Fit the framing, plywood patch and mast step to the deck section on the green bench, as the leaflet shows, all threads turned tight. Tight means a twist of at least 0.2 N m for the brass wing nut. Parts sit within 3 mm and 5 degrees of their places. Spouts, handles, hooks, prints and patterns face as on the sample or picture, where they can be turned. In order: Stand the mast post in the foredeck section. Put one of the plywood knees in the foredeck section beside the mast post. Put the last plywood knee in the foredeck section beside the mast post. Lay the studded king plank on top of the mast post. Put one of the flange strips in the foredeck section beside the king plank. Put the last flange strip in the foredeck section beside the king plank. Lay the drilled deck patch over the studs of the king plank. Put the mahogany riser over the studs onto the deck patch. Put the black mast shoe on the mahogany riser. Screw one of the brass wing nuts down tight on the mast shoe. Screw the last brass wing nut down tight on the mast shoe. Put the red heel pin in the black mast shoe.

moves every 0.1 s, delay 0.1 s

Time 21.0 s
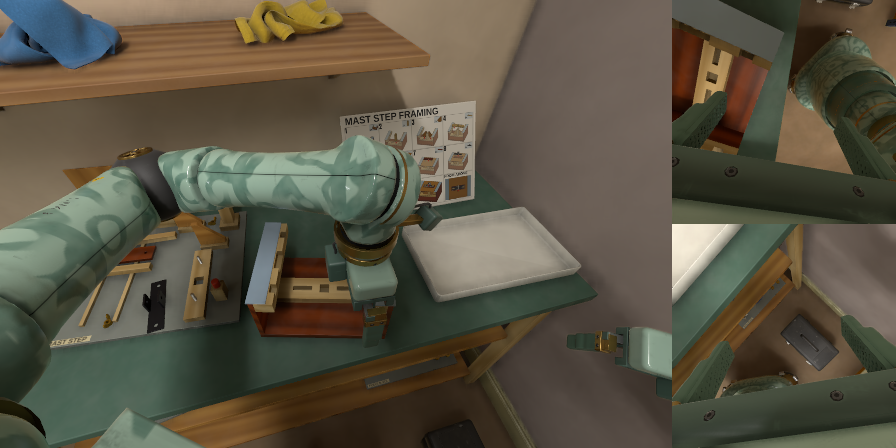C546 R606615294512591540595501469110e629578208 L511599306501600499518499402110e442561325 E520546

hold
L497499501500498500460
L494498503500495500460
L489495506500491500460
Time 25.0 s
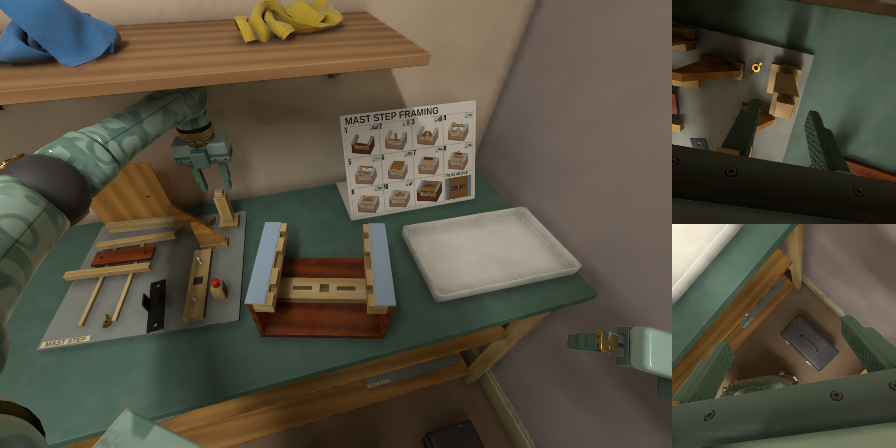C546 R606615294512591540595501469110e629578208 L430617389500600499599500517045e413559319 E520546

L500520499
L500521499
L500521500
L500521500
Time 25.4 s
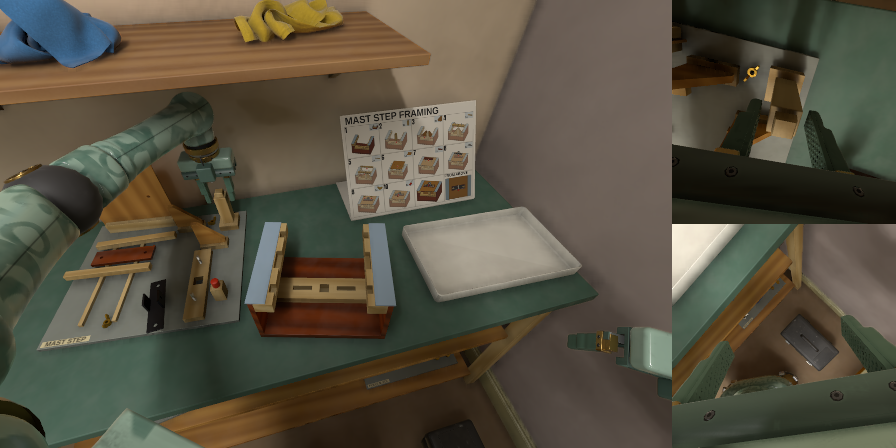C546 R606614294512591540595501469110e629578208 L430625389500600499598500517045e415563318 E520546

L500520500
L499520499
L499518499
L500513500
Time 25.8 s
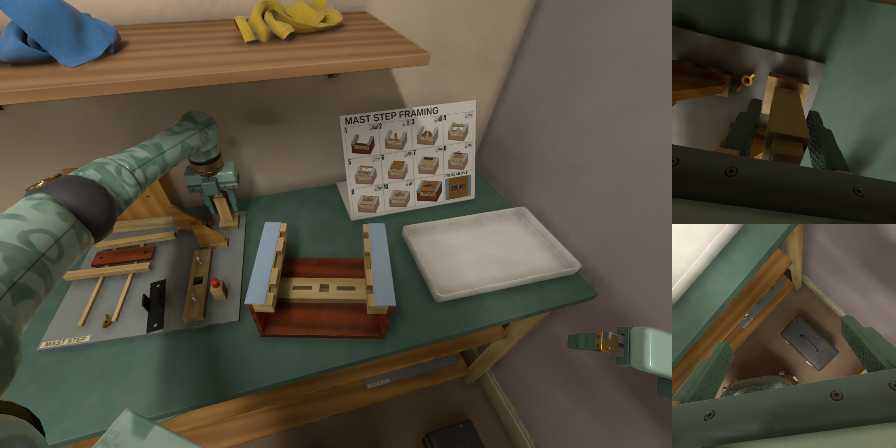C546 R606614294512591540595501469110e629578208 L430635389501600499598500517045e418566319 E520546

L500508500
hold
hold
L500500499500500500460
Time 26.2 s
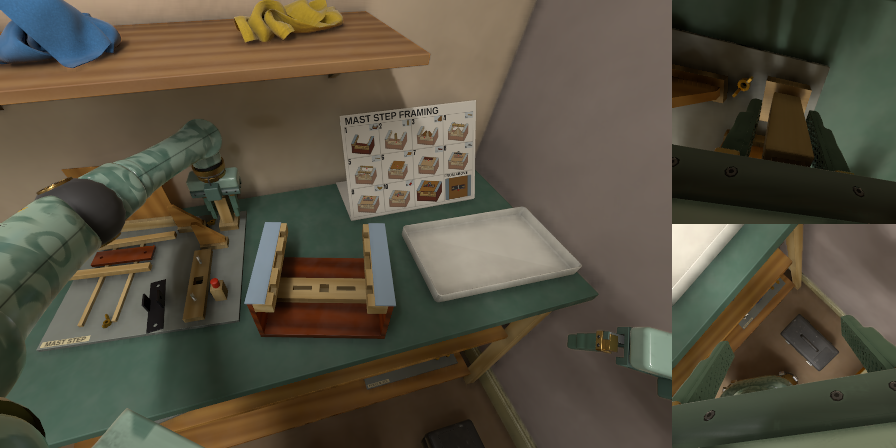C546 R606614294512591540595501469110e629578208 L430636389501600499598500517044e419567319 E520546

L500500499500500500460
L500499500500500500470
hold
hold
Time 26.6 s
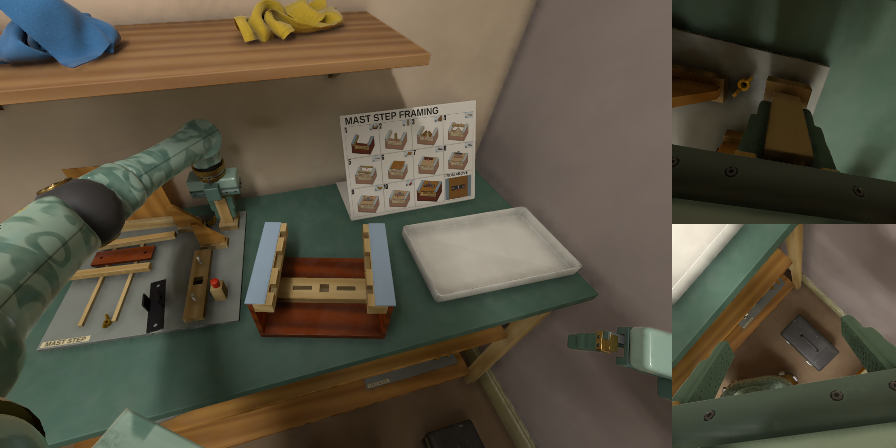C546 R606614294512591540595501469110e629578208 L430636389501600499598500518028e419567319 E520546

hold
hold
hold
L500499499
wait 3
L500497500
L500494500
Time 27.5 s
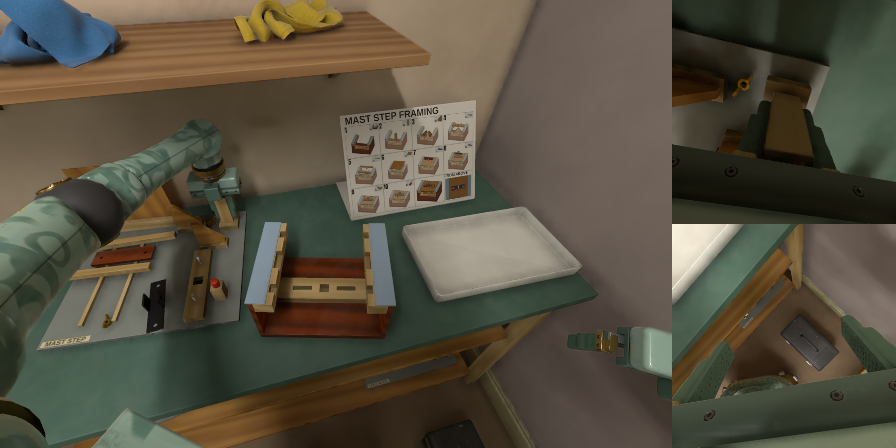C546 R606614294512591540595501469110e629578208 L430636389501600499598500517028e419567319 E520546

L502488498
L505483495
L512479490501501499500
L519476483501502500500
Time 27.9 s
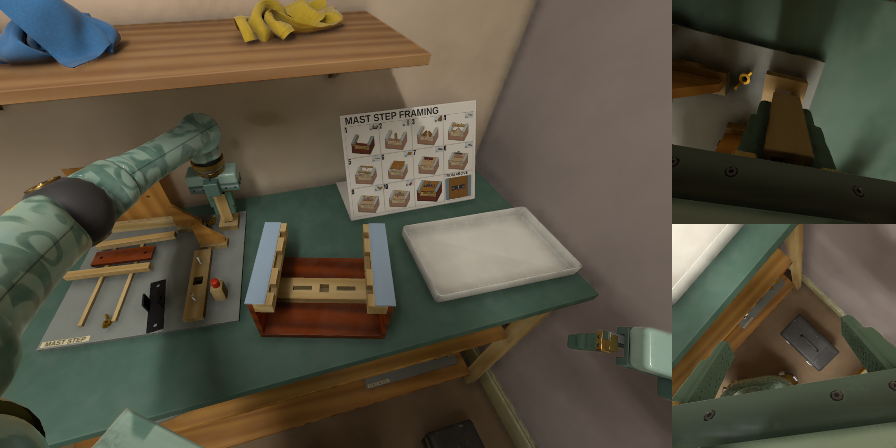C546 R606614294512591540595501469110e629578208 L432629387501600500599499517028e414566317 E520546

L524476473502502500500e473492489
L527477465502502500500
L525480458502502500500
L521483453502502501500
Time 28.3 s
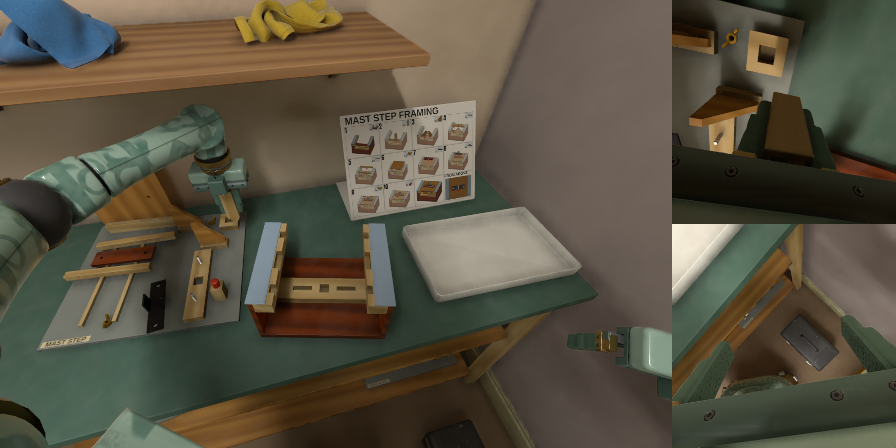C546 R606615294512591540595501469110e629578208 L443620373499600505599500514028e402562311 E520546

L516483450502502501500
L513482449502503501500
L512479452501503502500
L515475456501502502500
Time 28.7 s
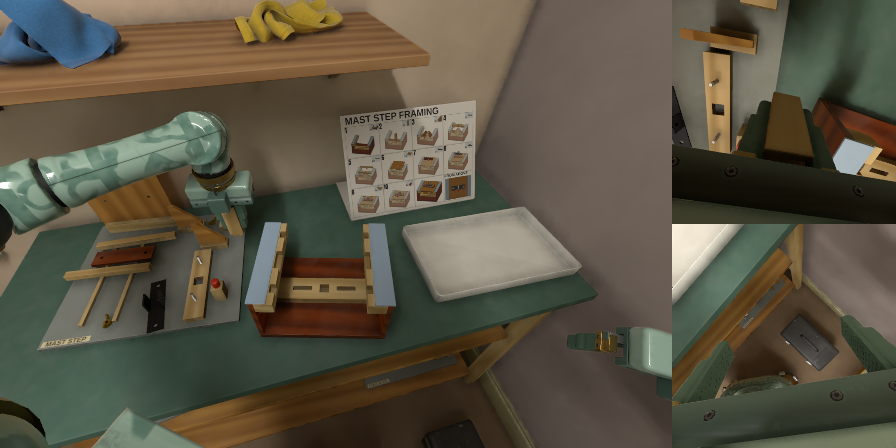C546 R606615294512591540595501469110e629578208 L449614354497600509599502510028e392558305 E520546

L522470463500502501500
L528468469499502500500
L536473476497502499500
L543480482497502499500
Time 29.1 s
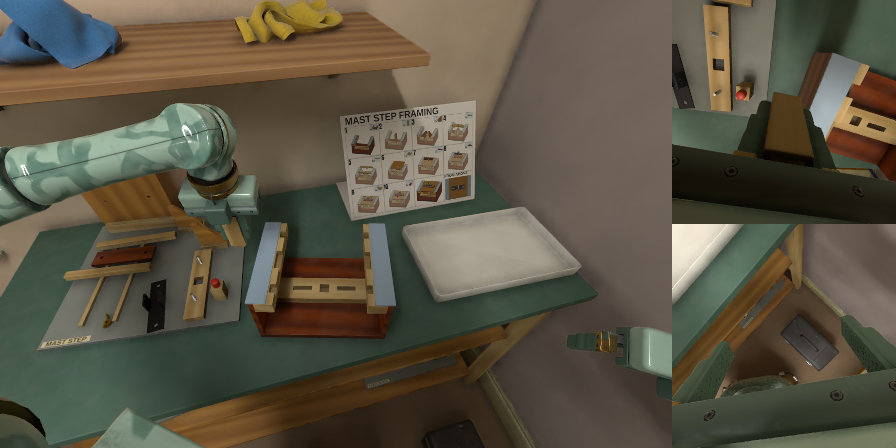C546 R606615294512591540595501469110e629578208 L461600339497600509600503507028e396554309 E520546

L547493487497502499500
L548506491497502498500
L546520495497502498500
L541531497497502498500
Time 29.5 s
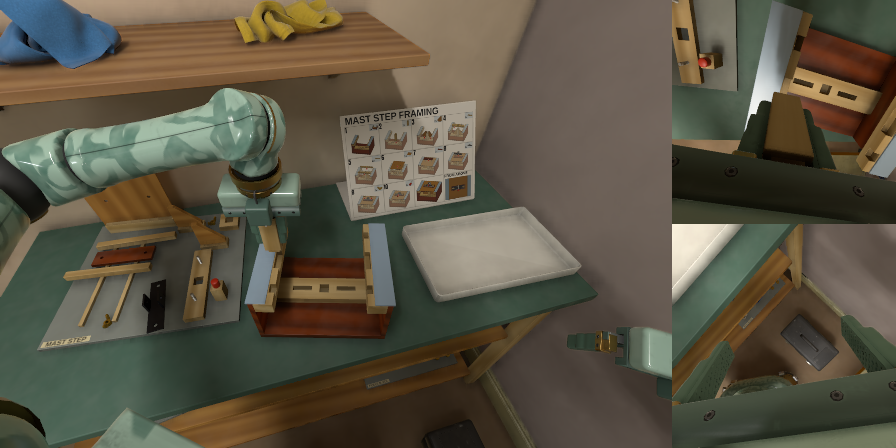C546 R606615294512591540595501469110e629578208 L479600335498600505600502504028e412557319 E520546

L534540500497502498500
L528545501498502498500
L520543502499502498500
L513538502499502499500
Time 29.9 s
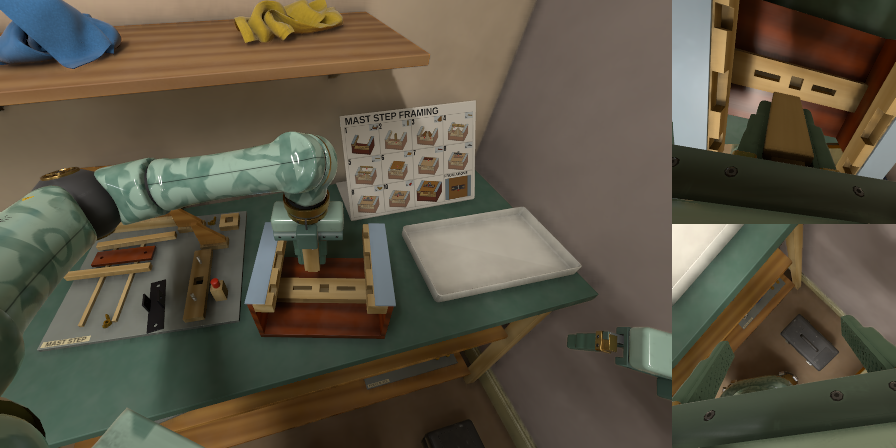C546 R606615294512591540595501469110e629578208 L494620335500600500600500501028e423569319 E520546

L508528502
L505518501
L502509501
L500503500
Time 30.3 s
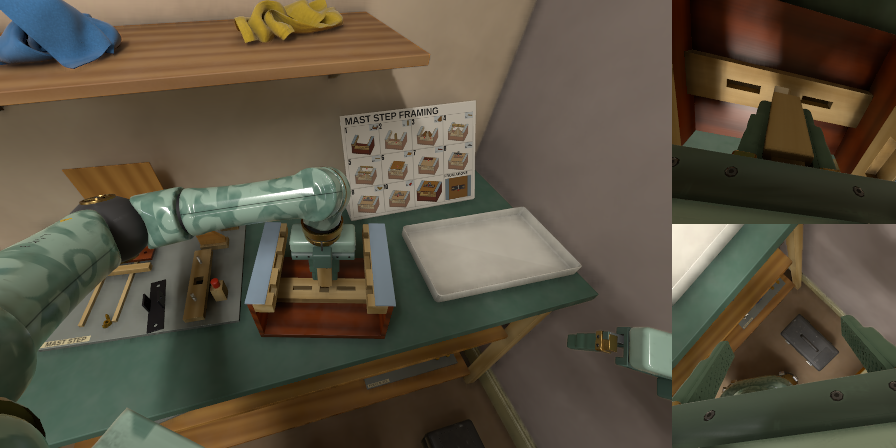C546 R606615294512591540595501469110e629578208 L496628336500600499600500500028e426574318 E520546

hold
hold
hold
L498501499
L497503499
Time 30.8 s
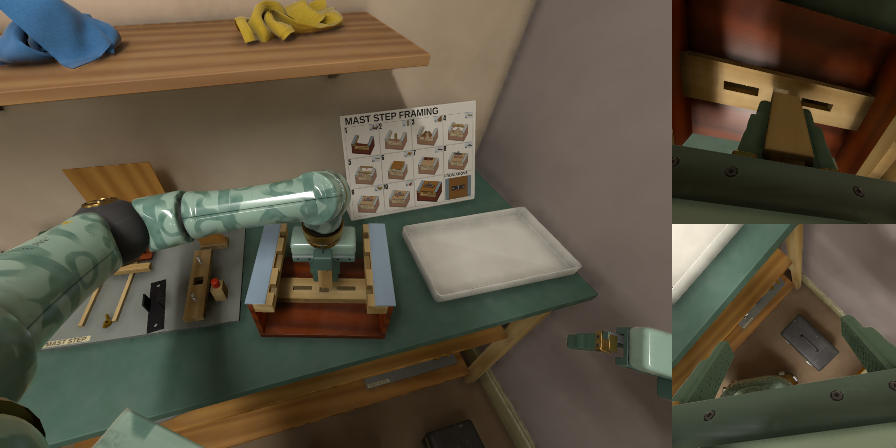C546 R606615294512591540595501469110e629578208 L496629336500600500600500500028e426575318 E520546

L496504499
L497504500
L499504500
L500505500
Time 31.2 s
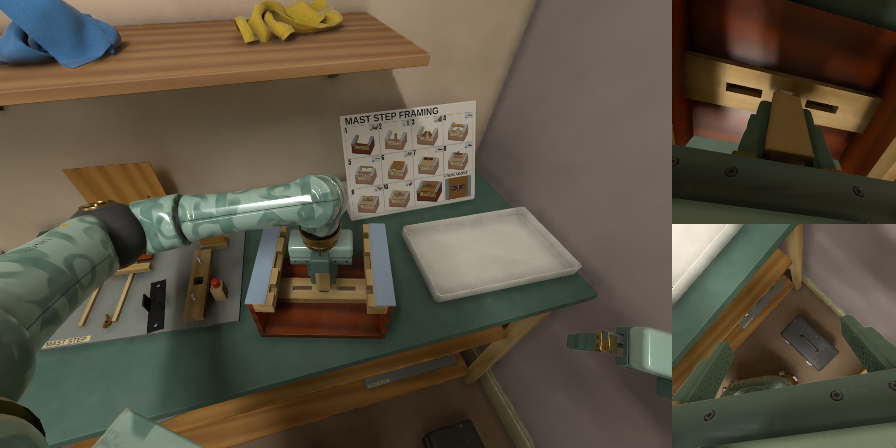C546 R606615294512591540595501469110e629578208 L495631336501600500600499500028e425576317 E520546

L500505499
L500505499
L500505499500501500500
L500507499
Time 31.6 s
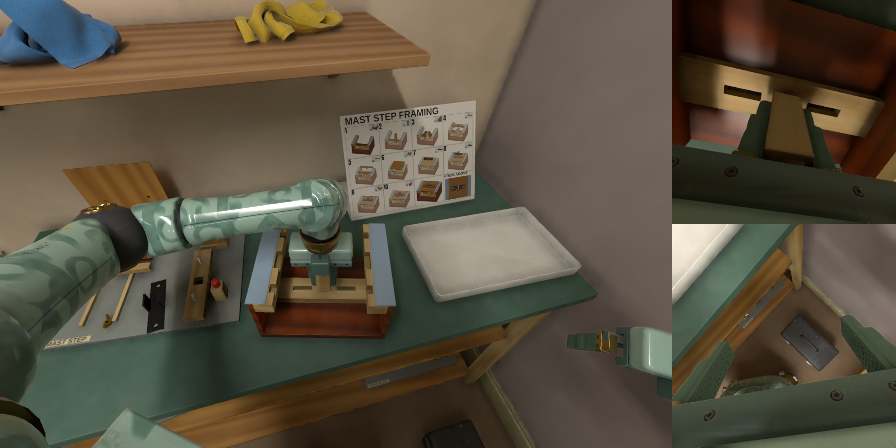C546 R606615295512591540595501469110e629578208 L495633336501600500600499500028e425577317 E520546

L499508500
L499510500
L499511499
L499512499
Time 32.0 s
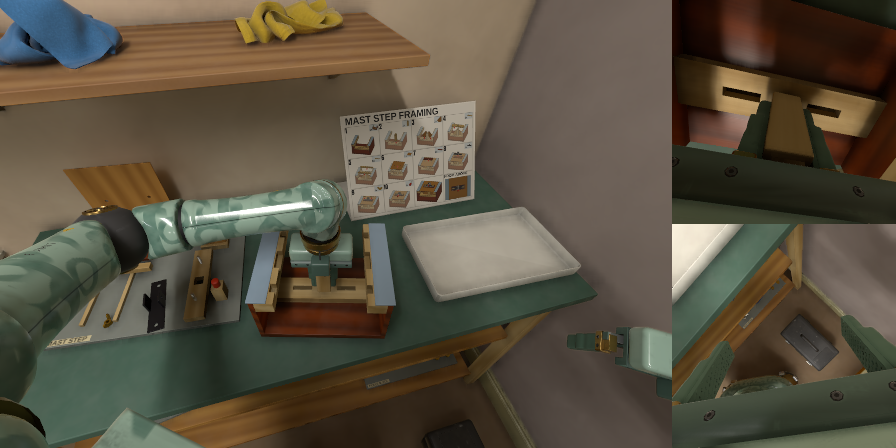C546 R606615295512591540595501469110e629578209 L495634336501600500600499499028e425577317 E520546

L499514499
L499515499
L499516499
L499516499
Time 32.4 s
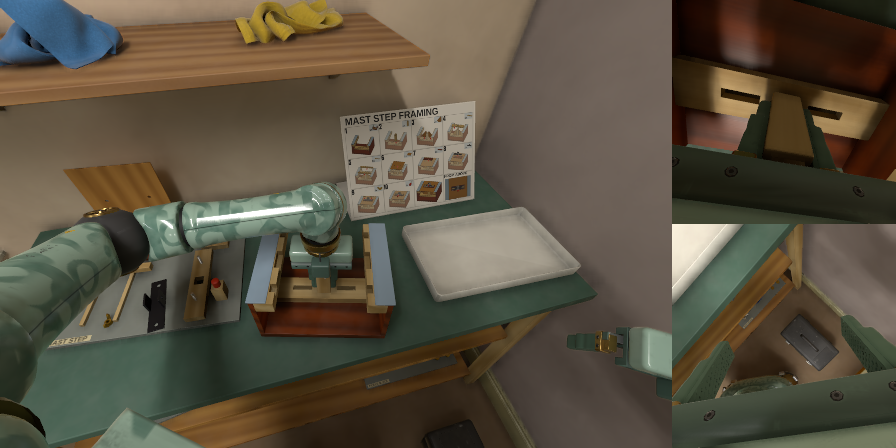C546 R606615295512591540595501469110e629578209 L495635336501600500600499499028e425578316 E520546

L499518499
L499520499
L499522499
L500501501
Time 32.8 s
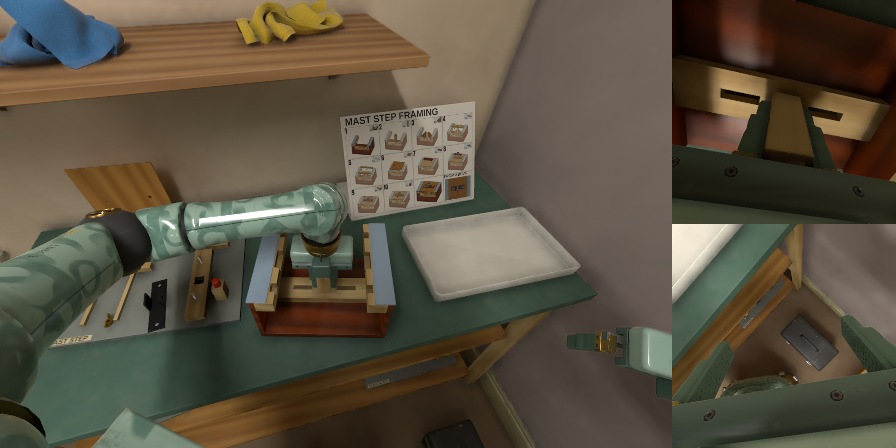C546 R606615295512591540595501469110e629578209 L496635337500600500600500499028e426578317 E520546

hold
L500501500
hold
hold
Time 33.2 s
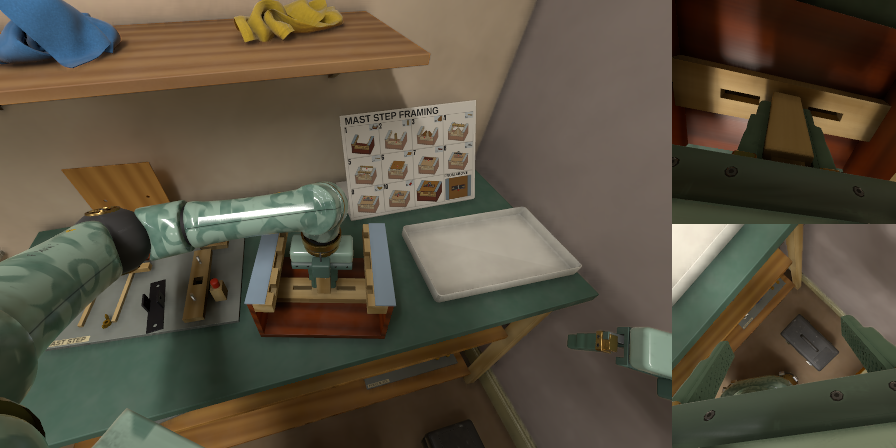C546 R606614294512591540595501469110e629578208 L495635336500600499600500499028e426577316 E520546

hold
L499501499500500500517
hold
hold
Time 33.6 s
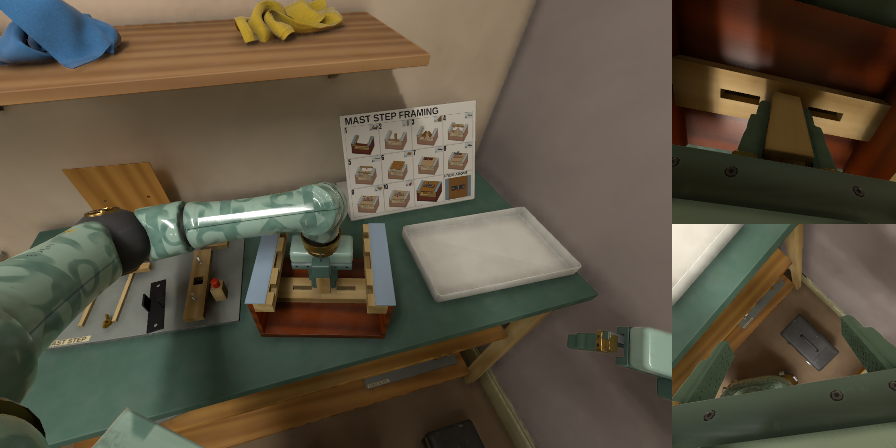C546 R606615294512591540595501469110e629578208 L495635336500600499600500499045e425578316 E520546

hold
hold
hold
L500495499
L500488499
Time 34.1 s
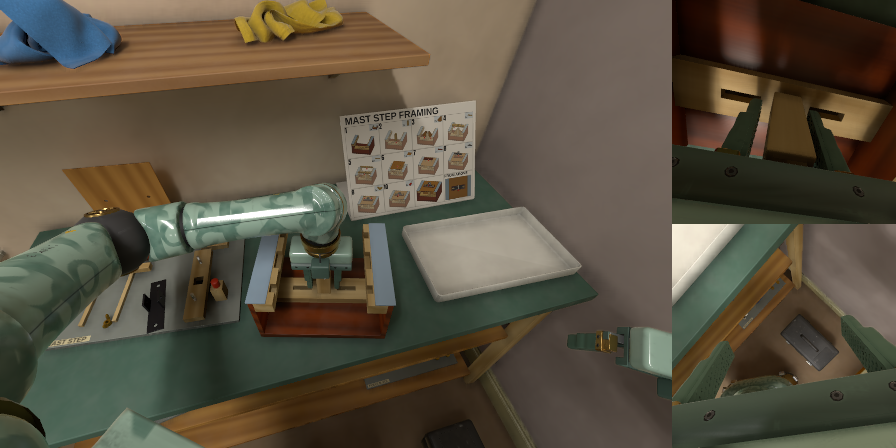C546 R606615294512591540595501469110e629578208 L495634336500600499600500499045e425577316 E520546

L500478500
L500470500
L500464500500498500500
L498460500500496500500
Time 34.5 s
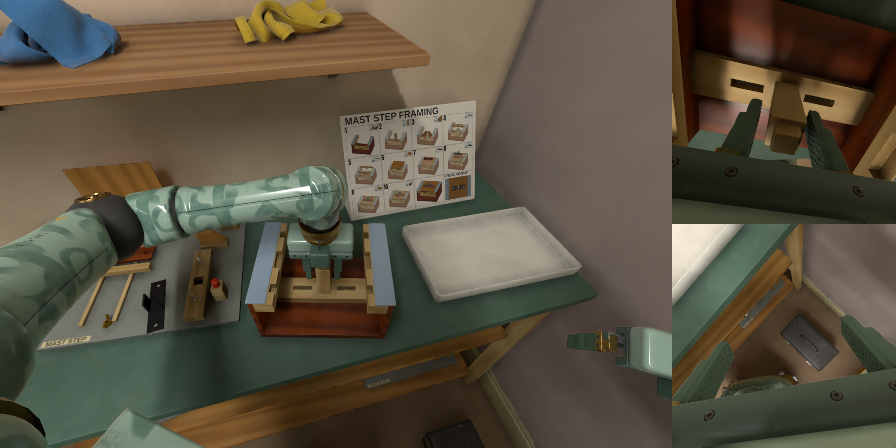C546 R606615294512591540595501469110e629578208 L495620336500600500600500501045e424570319 E520546

L493462501500493501500
L487467501501489501481
L479474502502484502500
L471481504502480502500
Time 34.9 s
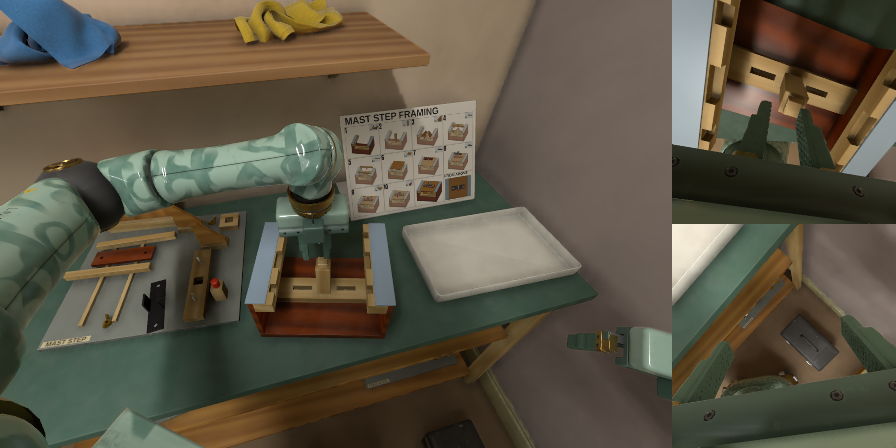C546 R606615294512591540595501469110e629578208 L490608336499600502599501517026e419560321 E520546

L464488505502479502500
L459493506503478502500
L456499507503477502500
L455504509503477502500
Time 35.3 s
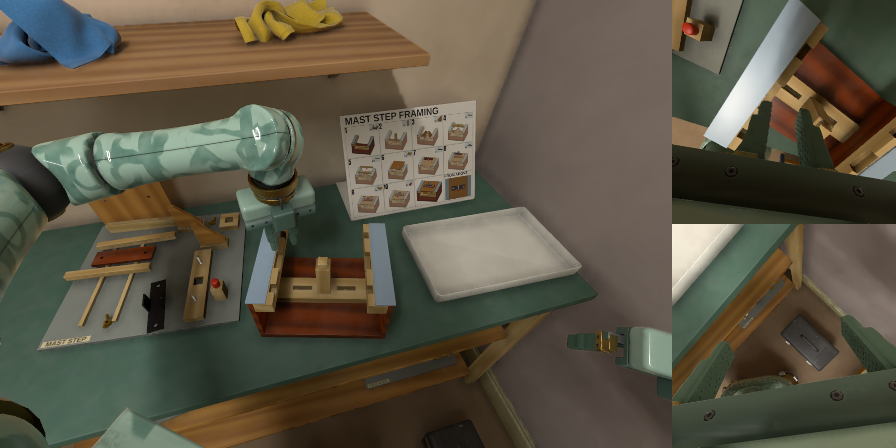C546 R606615294512591540595501469110e629578208 L473605339495600505588502548026e406554316 E520546

L454508512503478502500
L454512516503478502500
L455515521502478502500
L455515524501478502500
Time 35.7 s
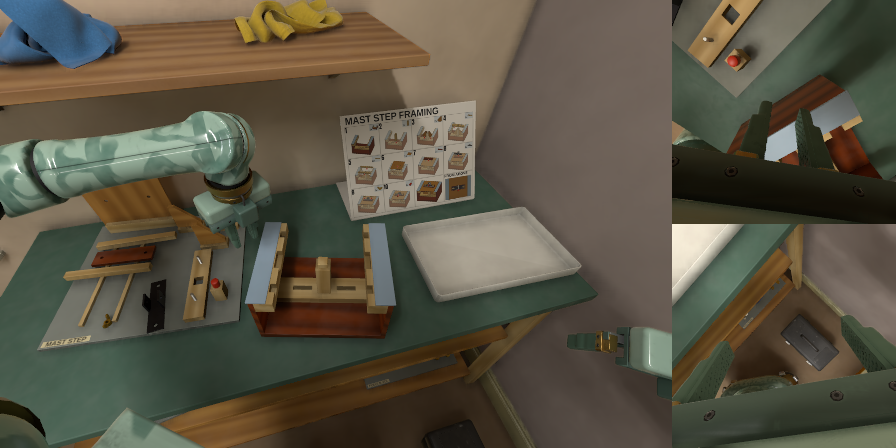C546 R606615294512591540595501469110e629578208 L451611347489599506563502577026e394553308 E520546

L455513528501478501500
L455511531501479501500
L457507533501480501500
L457504534501480501500
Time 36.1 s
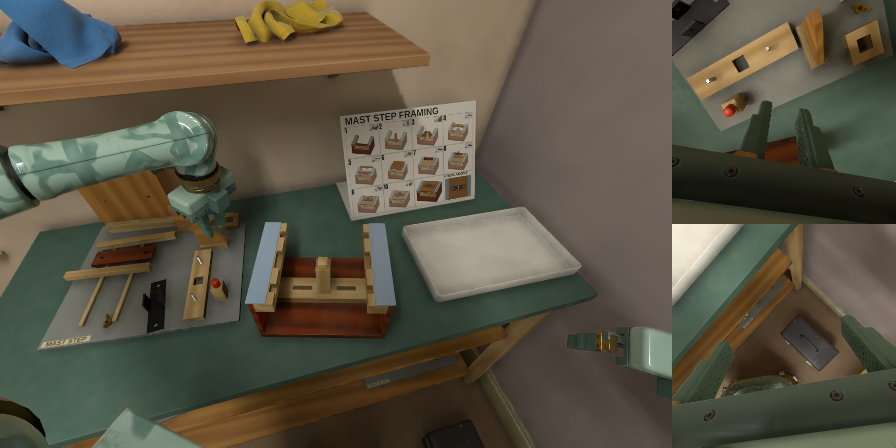C546 R606615294512591540595501469110e629578208 L431615360487599503536502593026e391553304 E520546

L458502535501480502500
L459500536501480502500
L461501535501480501500
L463503532501480501500
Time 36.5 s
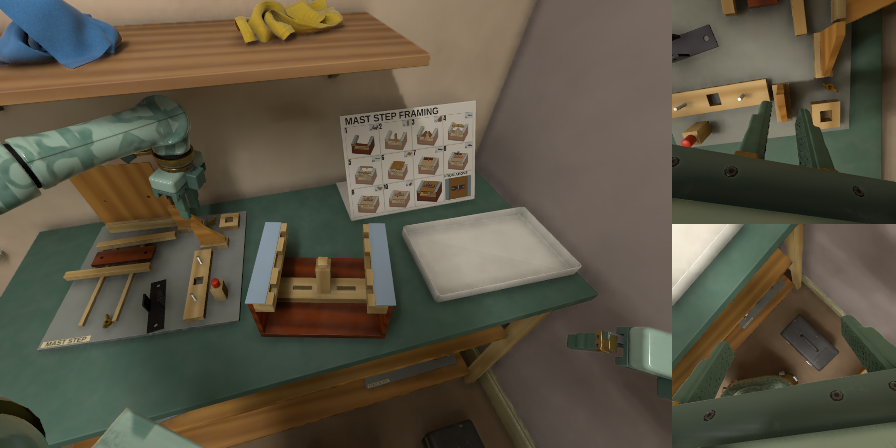C546 R606615294512591540595501469110e629578208 L415616373485599499510503600026e394554308 E520546

L469505527502481502500
L476506522502484502500
L485506515501489501500
L493505508501493501500
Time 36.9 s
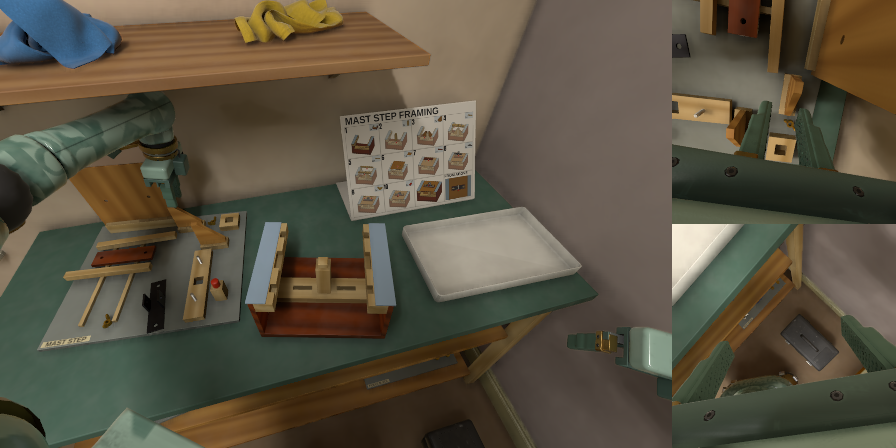C546 R606615294512591540595501469110e629578208 L404619383484599496484502599026e402555313 E520546

L498502503501496501500
L499500501
hold
hold
hold
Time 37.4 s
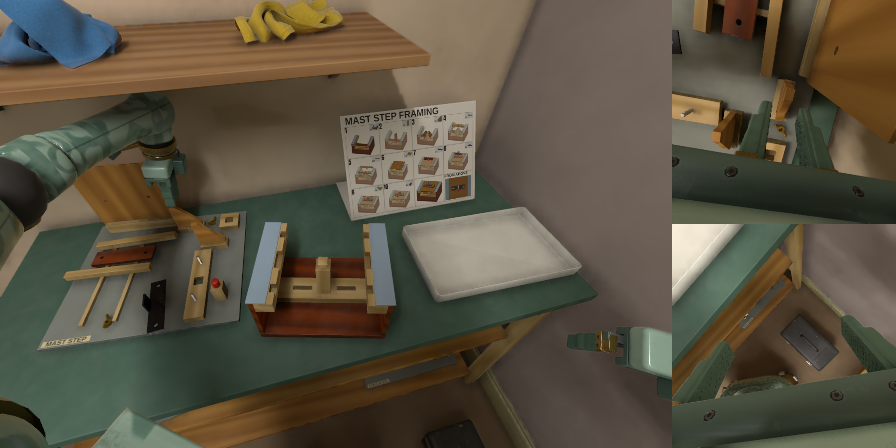C546 R606615294512591540595501469110e629578208 L403619383483599496482501598026e403556314 E520546

hold
L501503500
L501507501
L501512502500501500500
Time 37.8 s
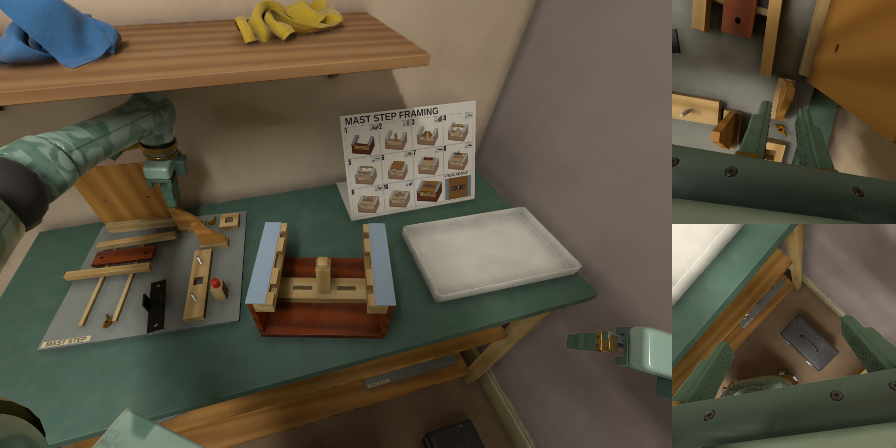C546 R606615294512591540595501469110e629578208 L404621384484599496482501598026e404556314 E520546

L500516502
L500518501
L501519500
L500519499
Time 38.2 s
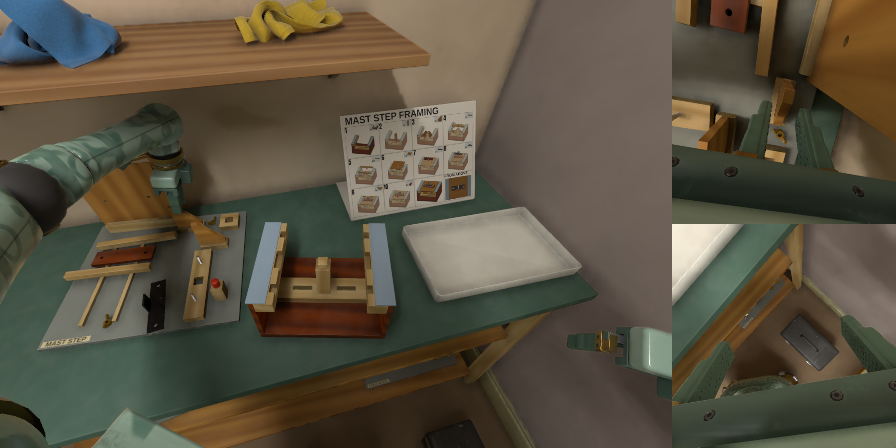C546 R606615294512591540595501469110e629578208 L404628384483599496482501598026e407560315 E520546

L500517500
L499513500
L500508500
L500503500
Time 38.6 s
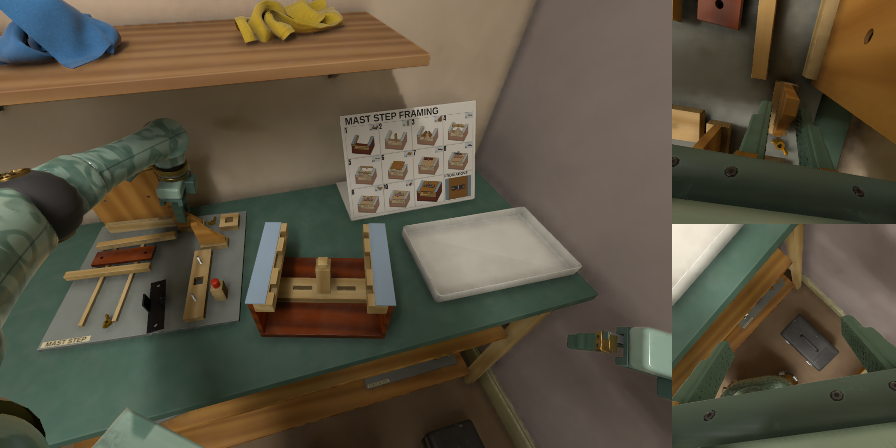C546 R606615294512591540595501469110e629578208 L404635384484599496482501598026e410562316 E520546

hold
hold
L500499499500500500474
hold
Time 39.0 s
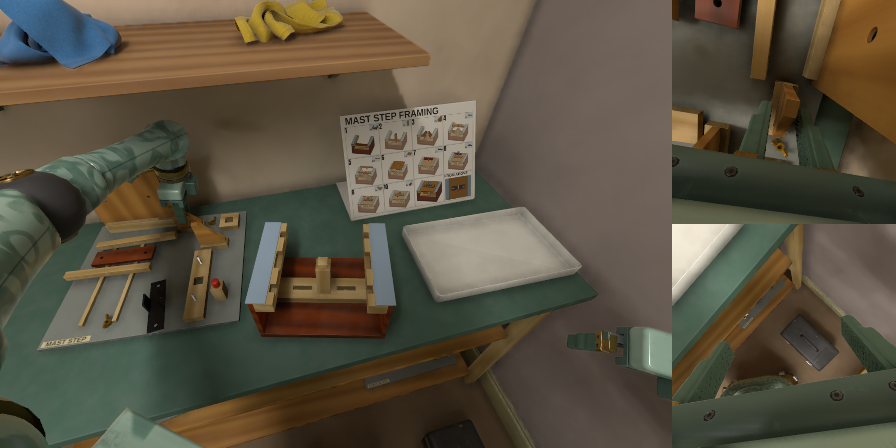C546 R606615294512591540595501469110e629578208 L404635384483599496482501598009e410563316 E520546

hold
L500500500
hold
hold
L500497500
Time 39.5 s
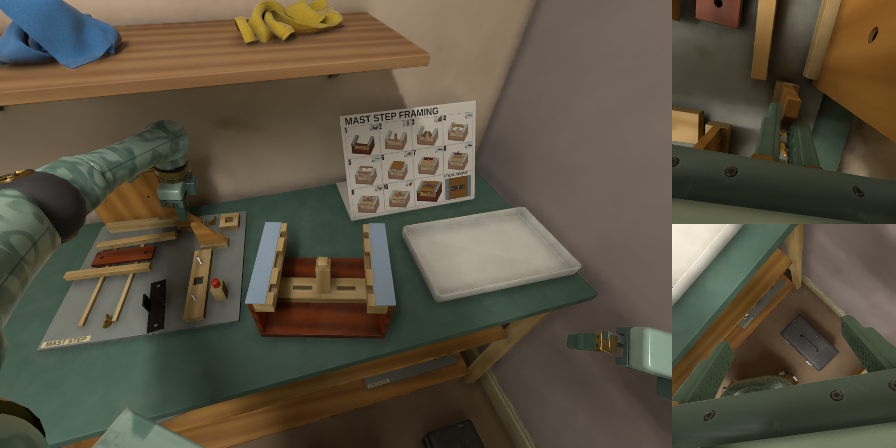C546 R606615294512591540595501469110e629578208 L404635384483599496482501598008e410563316 E520546

L500494500
L500488498501500501500
L501482496501500502500
L502474492502501504500
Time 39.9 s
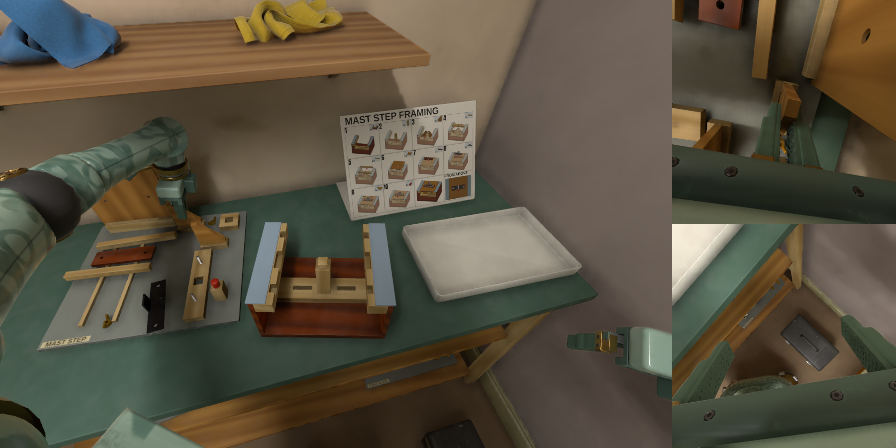C546 R606615294512591540595501469110e629578208 L404631384482598497483500598008e406561315 E520546

L505467486503501506500
L508463478504501508500
L512464472504501510500
L518470466504502511500e480483487
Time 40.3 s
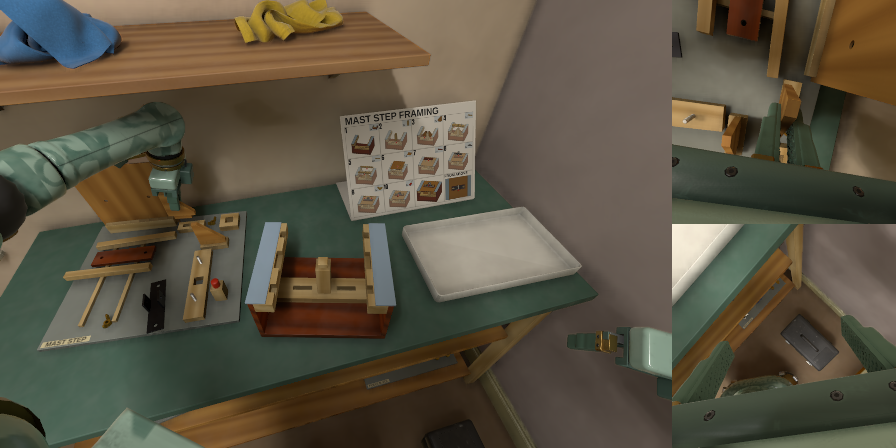C546 R606615294512591540595501469110e629578208 L407617377472596503485492599008e394554307 E520546

L523478462504502510500
L528487460502502507500
L532496460500502503500
L535502461499502499500
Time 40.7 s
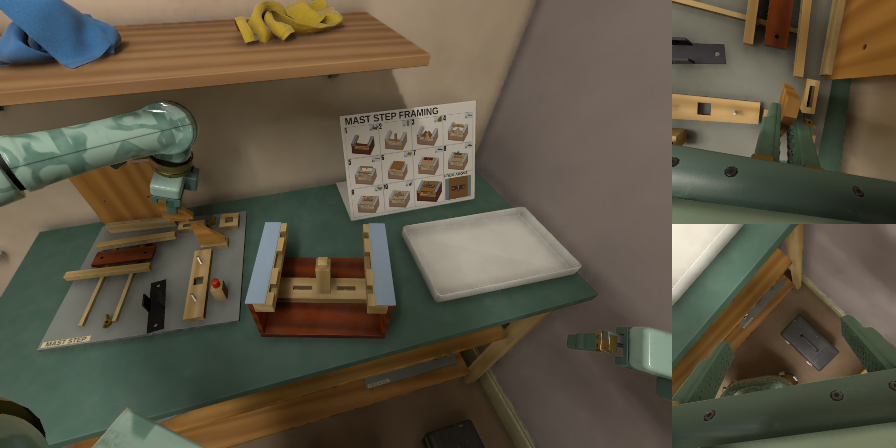C546 R606615294512591540595501469110e629578208 L418609361460591509490485598008e389550304 E520546

L539502462497502496500
L542497467496502494500
L544491472496502493500
R500500500 L546484478497502493500
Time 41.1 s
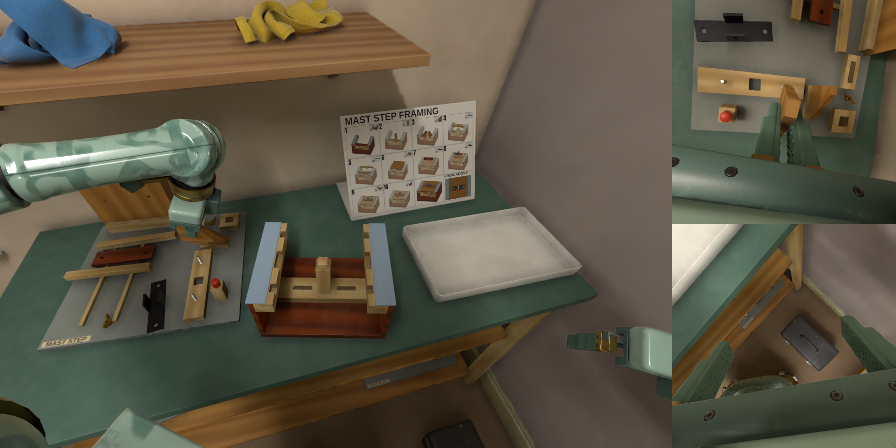C546 R606615294512591540595501469110e629578208 L437608345467594508493489599008e391550306 E520546

L547477484498502494500
L548475491498501496500
L549478496499501497500
L551485502499502498500
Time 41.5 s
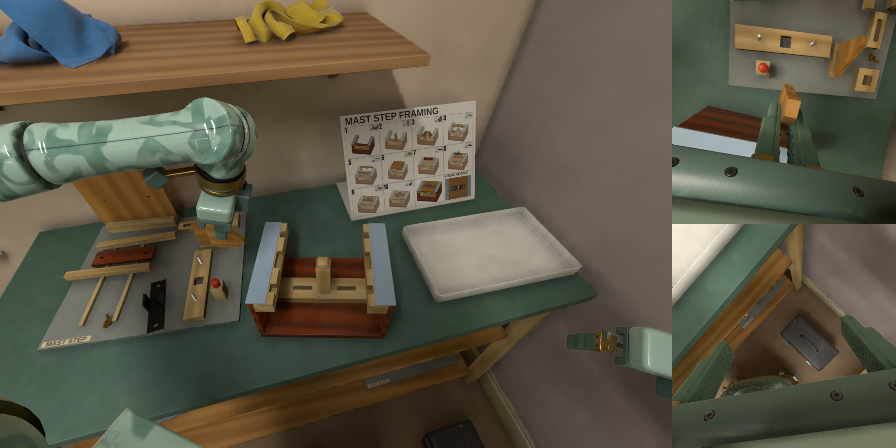C546 R606615294512591540595501469110e629578208 L457598341473596507494492599008e403546315 E520546

L551493507499502498500
L550503512
L548512514500502499500
L546521513500502499500
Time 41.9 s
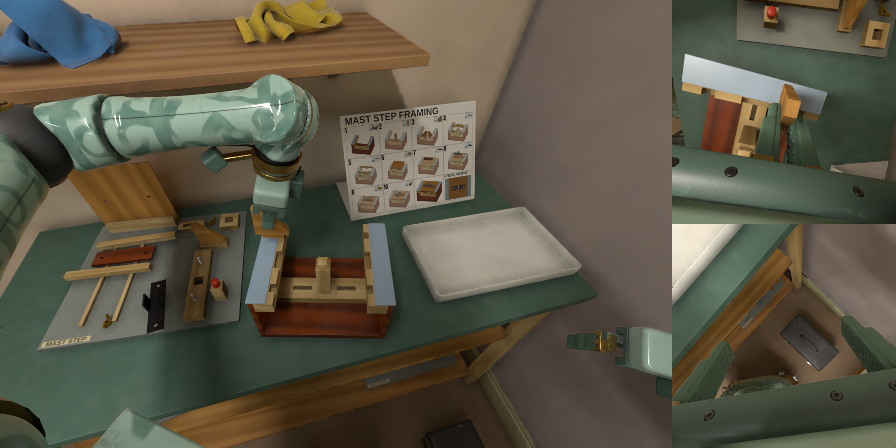C546 R606615294512591540595501469110e629578208 L476598345474596506496493600008e422546325 E520546

L544527511499502498500
L541532507499502498500
L538536501499502498500
L534537491498501497500
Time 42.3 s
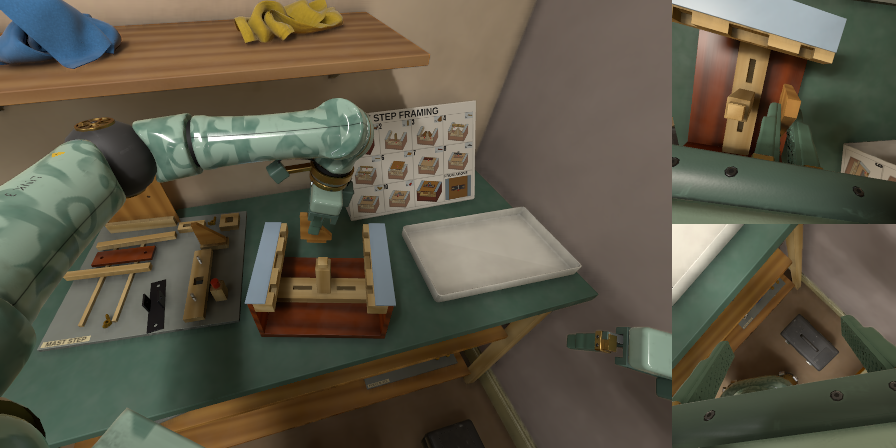C546 R606615294512591540595501469110e629578208 L494610349476597504499495600008e440556327 E520546

L529535482498501497500e521529493
L521529476498501496500
L514523475498501496500
L508514479498501497500
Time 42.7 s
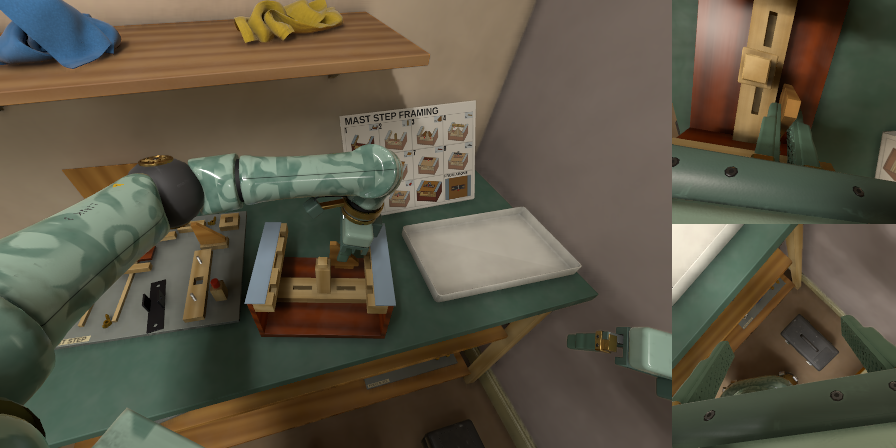C546 R606615294512591540595501469110e629578208 L507624340481598501500499600008e446566324 E520546

L504508484498500498500
L501503491
hold
hold
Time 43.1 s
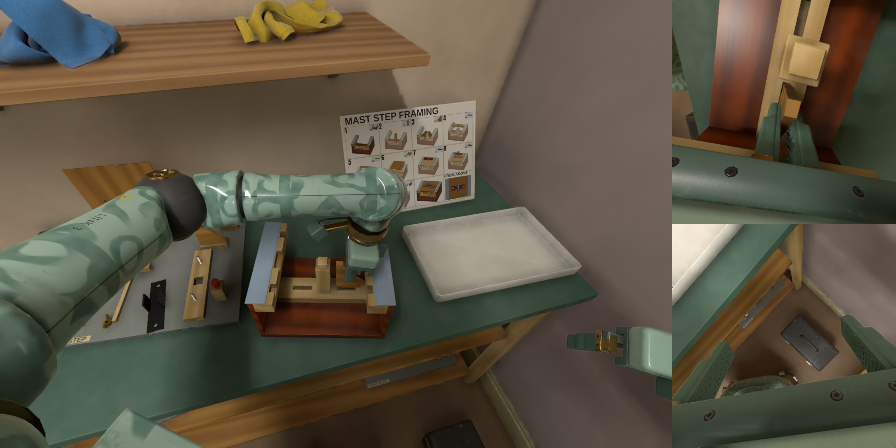C546 R606615294512591540595501469110e629578208 L508627336482598500500501600008e446567324 E520546

hold
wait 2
L498501500
L496502500
L494502500
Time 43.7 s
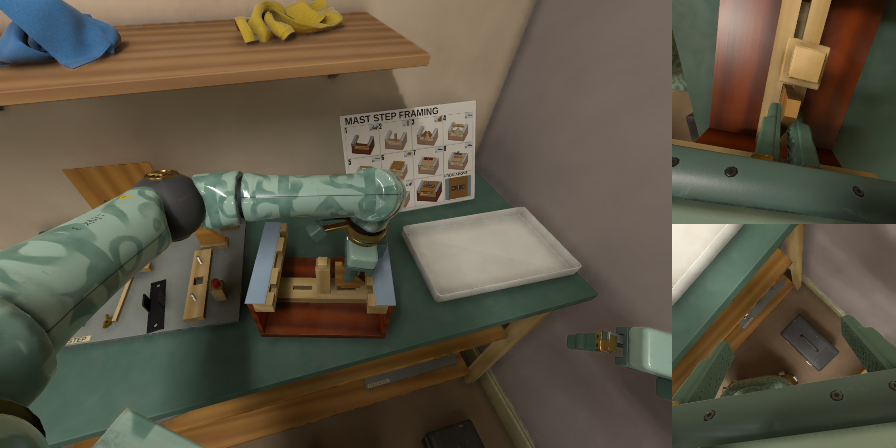C546 R606615294512591540595501469110e629578208 L507627336482598499500501600008e445568323 E520546

L494501500
L497502500
L499504500
L500505500
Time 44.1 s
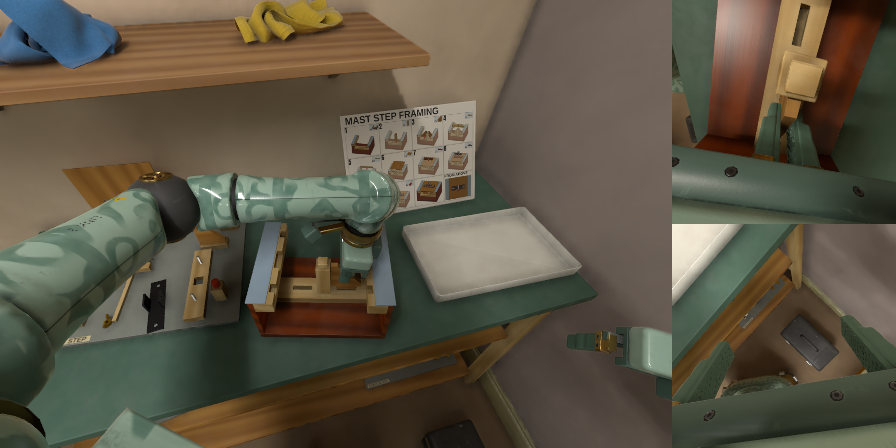C546 R606615294512591540595501469110e629578208 L505628336482598499500501600008e444568323 E520546

L500505500
L499504499
L500505499
L500505500
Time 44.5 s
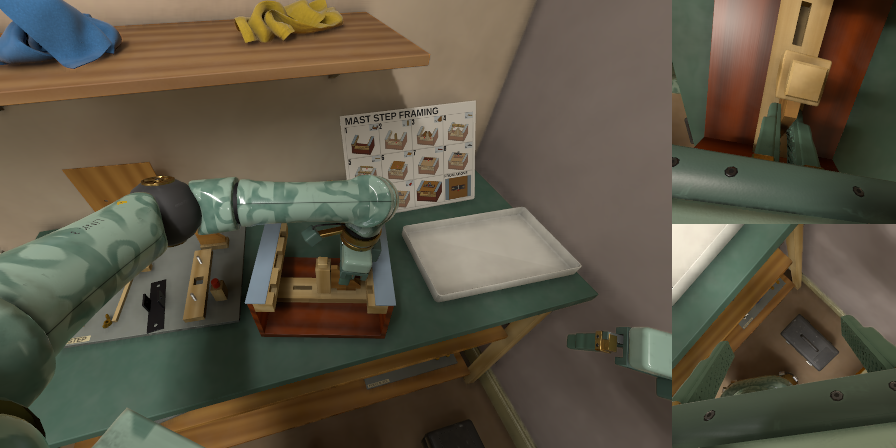C546 R606615294512591540595501469110e629578208 L505631336482598499500501600008e444570323 E520546

L500505500
L500505499
L500505499
L499507499
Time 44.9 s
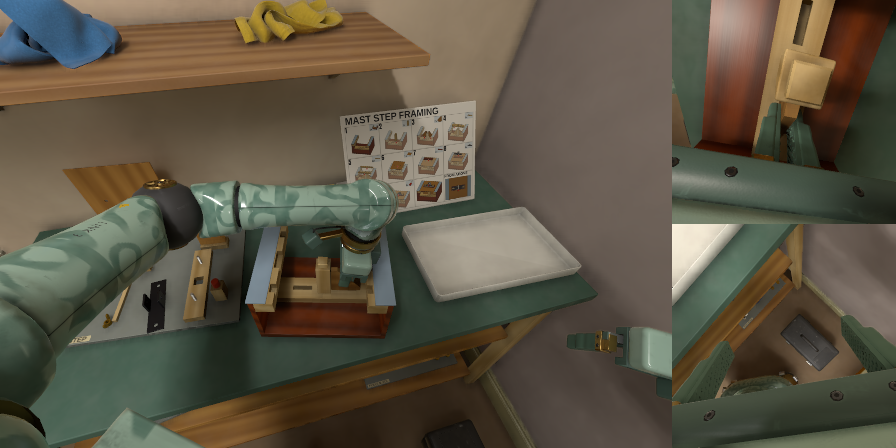C546 R606615295512591540595501469110e629578208 L505632336482598500500500600008e444571323 E520546

L499509499500500500500
L499511499
L499513499
L499516499
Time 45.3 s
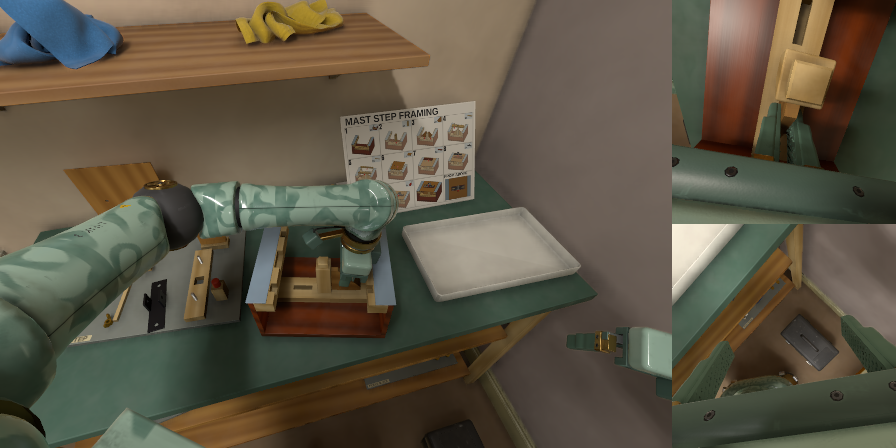C546 R606615295512591540595501469110e629578209 L506632337482598500501500600008e445571323 E520546

L499518499
L498520499
L501501502
hold
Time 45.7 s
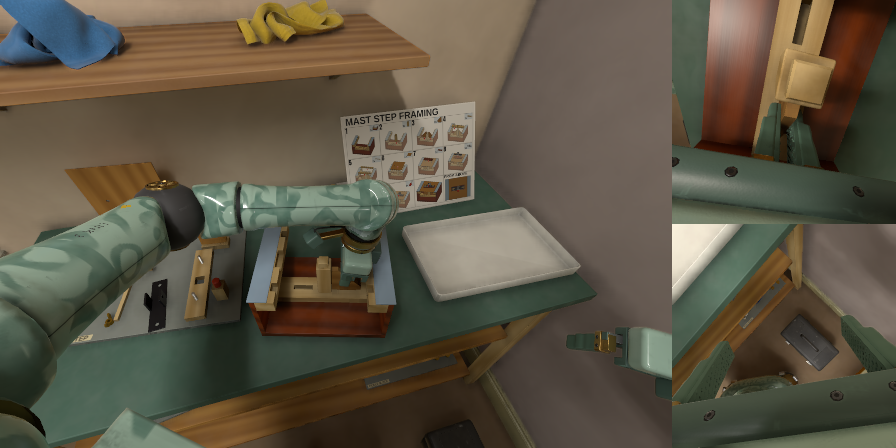C546 R606615294512591540595501469110e629578208 L506632336482598499500501600008e445570322 E520546

hold
R500499499
hold
hold
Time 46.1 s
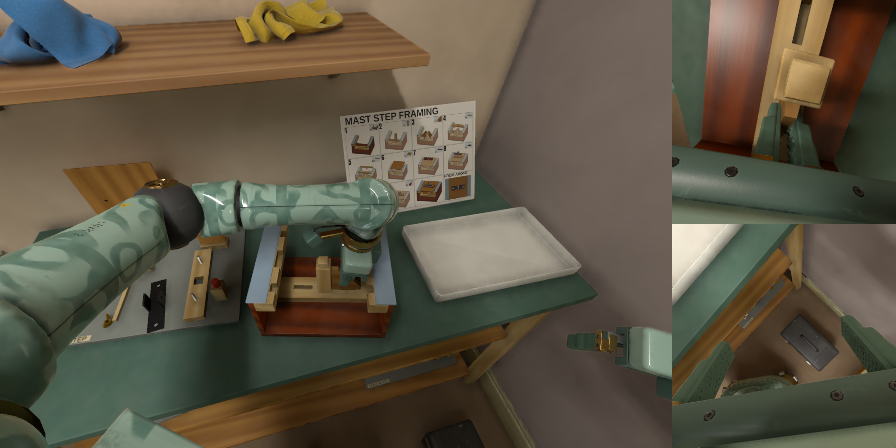C546 R606615295512591540595501469110e629578208 L506632337482598499500501600008e445570323 E520546

L500500501501500500517
L500499501
hold
hold
